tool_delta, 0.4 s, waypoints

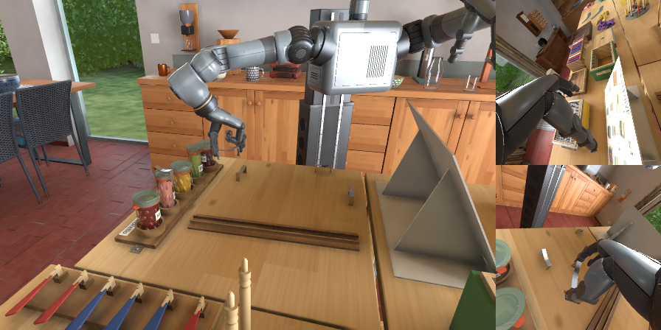R -53 327 823, 0 100 1, 96 -1 29, 37, tips 16 10 124, 27 81 125, 6 45 63, -14 43 56. L 475 73 685, 0 100 0, -25 0 97, 96, tips 17 13 122, 29 -106 123, 6 -107 125, -18 -107 121. Base. Camera 458, 0 41 91, 100 0 0

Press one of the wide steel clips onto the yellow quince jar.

R496420476501499534485t509547486i496453482m500500500r500500500 L500500500 B500500500
